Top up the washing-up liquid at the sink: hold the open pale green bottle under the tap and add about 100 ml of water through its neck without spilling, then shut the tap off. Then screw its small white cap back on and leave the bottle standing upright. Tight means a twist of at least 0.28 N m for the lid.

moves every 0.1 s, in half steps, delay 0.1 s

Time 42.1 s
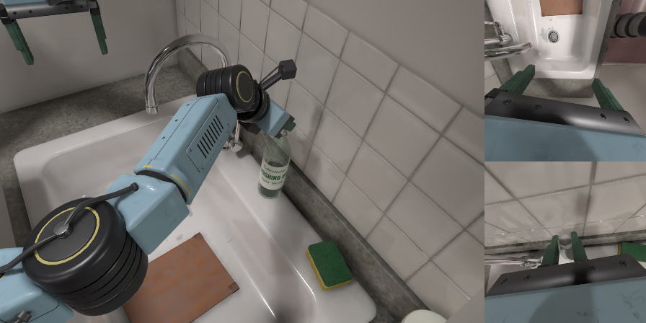C549 R532619381558568545561500421023e466585290 L430586383501600500406501465110e357539402

R500504500512500486500
R501504498514500482500
R500504500510500485500
R501504503507498490500
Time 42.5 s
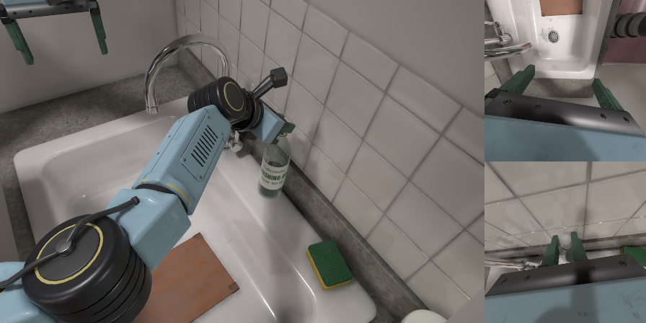C549 R532620381565558549560500420023e469586284 L430586383501600500406501465110e357539402

R502506501
R501506498501500498500
hold
R499502502
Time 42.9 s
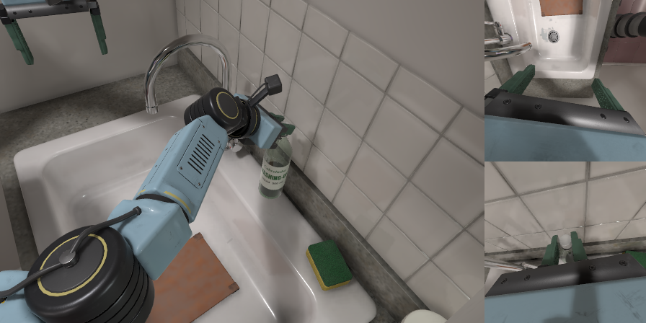C549 R532621381567554551561500421023e469586282 L430586383501600500406501465110e357539402

hold
hold
R500500500500500500540
R500500500500500500540
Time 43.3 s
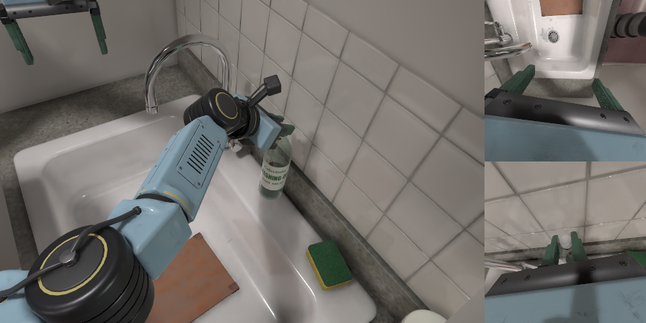C549 R532621381567554551561500421023e469587283 L430586383501600500406501465110e357539402

R500500500500500500540
R500500500502500501540
R500500500502500501529
R500500500500500500500
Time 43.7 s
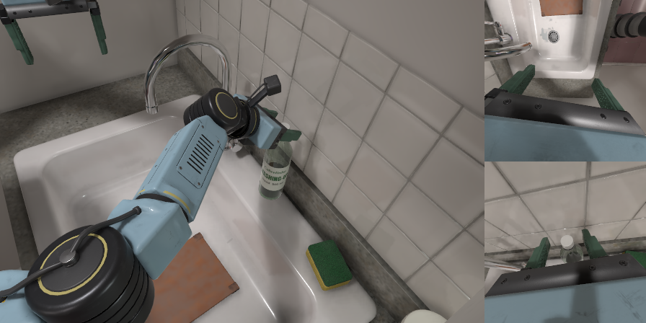C549 R532621381567553551561500421070e469587283 L430586383501600500406501465110e357539402

hold
hold
R500504500
R502528501501500498500
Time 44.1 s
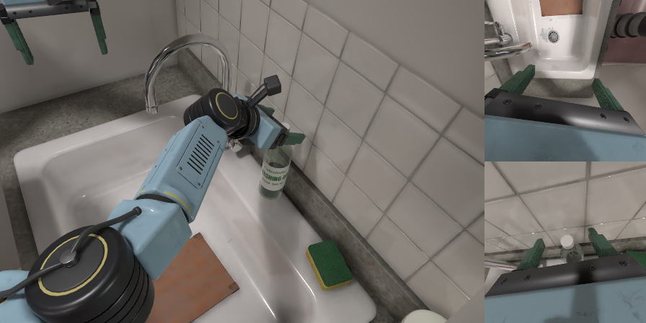C549 R532621381567553551561500421084e469587283 L430586383501600500406501465110e357539402

R502560501502500496500
R504584502505502496500
R504596502505502496500
R503600504
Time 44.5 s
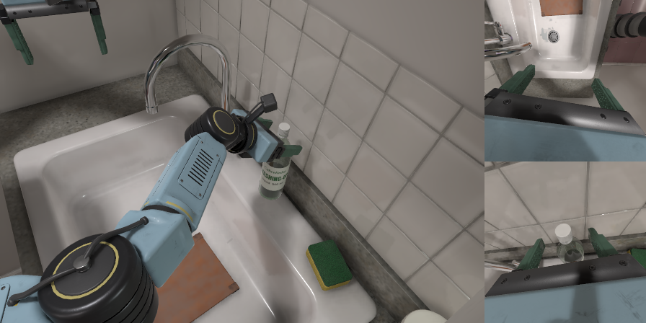C549 R532630381568552552561500420084e470593283 L430586383501600500406501465110e357539402

R506592506
R505572503499500502500
R504548502
R502524501
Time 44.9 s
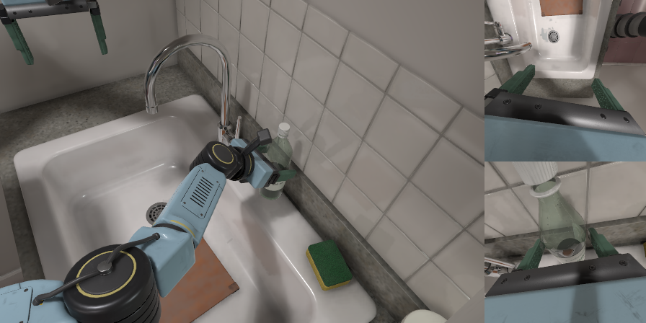C549 R533652382569551552560500420084e470604286 L430586383501600500406501465110e357539402

hold
hold
R500498500500500500468
hold
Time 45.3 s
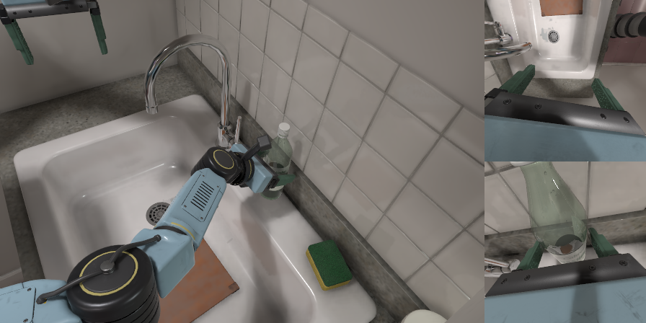C549 R533655382569551552560500420084e469606287 L430586383501600500406501465110e357539402

R500500500
hold
hold
hold
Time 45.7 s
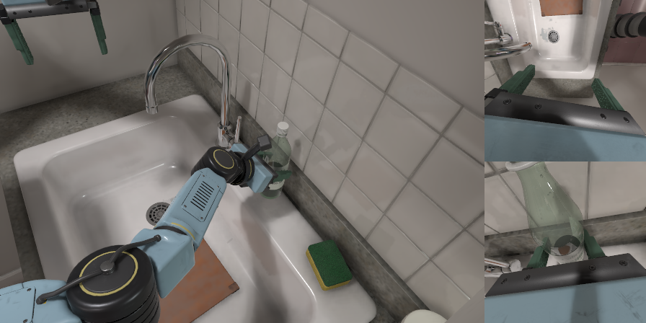C549 R533655382569551552560500420059e469606287 L430586383501600500406501465110e357539402

R483486489497500501493 L500500500500500500460
R463474476497498501504 L500500500500500500460
R443474463 L501500498500500500460
R424488455500496500500 L499498497500500500460
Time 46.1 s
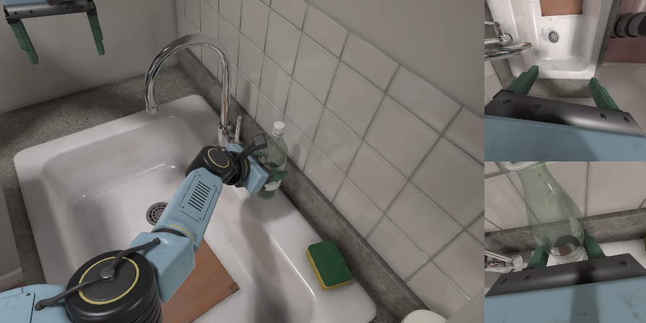C549 R530654381568552551560500420058e471603282 L430587383501600500406501465098e357539402

R413494459500490500500 L500500500500500500462
R408498465500484500500
R405500470502480501500
R404502472500476500500e504494450
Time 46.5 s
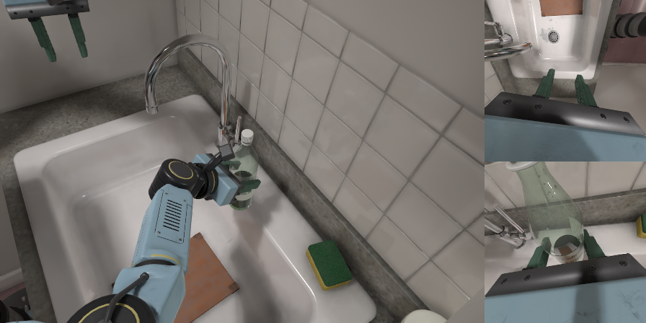C549 R513652372565552555565500424058e474601268 L430586383501600500407501465040e358539402

R401502473500474500500e502492454
R401502473501474498500 L499502497
R403502474501474498500 L506518485
R400504475500474500500 L516534470
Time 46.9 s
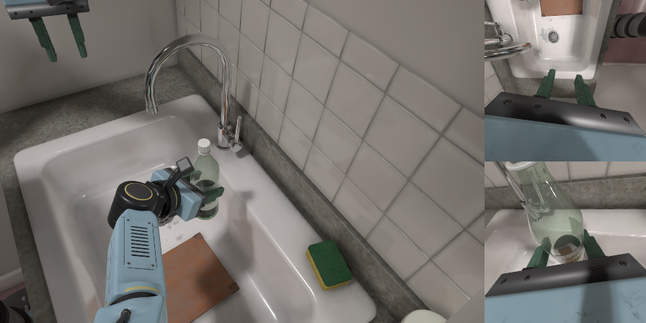C549 R489653364553552567579500438058e475601258 L430587383501600500407501465038e358539402

R400502479500472500500 L523546460
R400502488500470500500 L524554454
R397502502500468500500e499522493 L524556454499500502500e520506492
R400500513500466500500e500526504 L524554454e540510480
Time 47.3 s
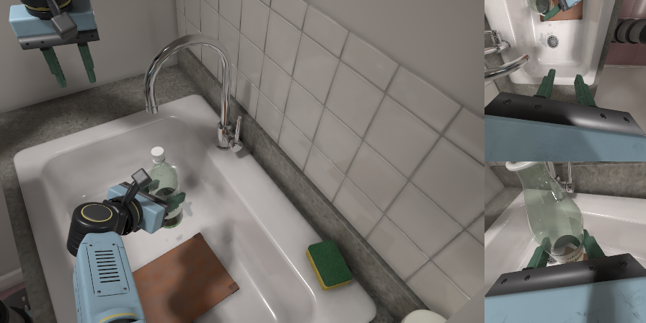C549 R468654360538552577590500456058e474602252 L435596375501600500407501464038e364540399

R410500520500466500500e501514516 L526552455
R420500523500468500500e501502528 L523550456
R440498520500476500500e500510521 L518540466
R458500512500486500500e500520509 L512528477
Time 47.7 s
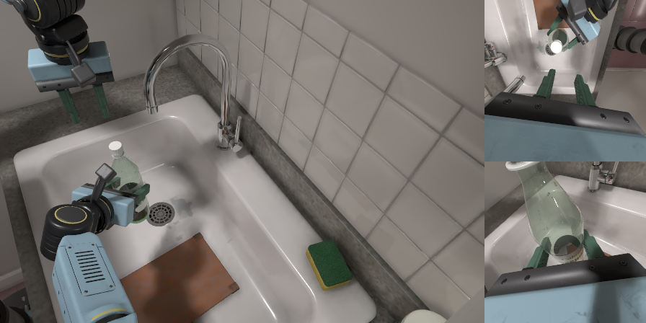C549 R450654363520552583597500477058e474606255 L440606366500600500406500465038e372542394

R479496505502492501500 L507510488
hold
hold
hold
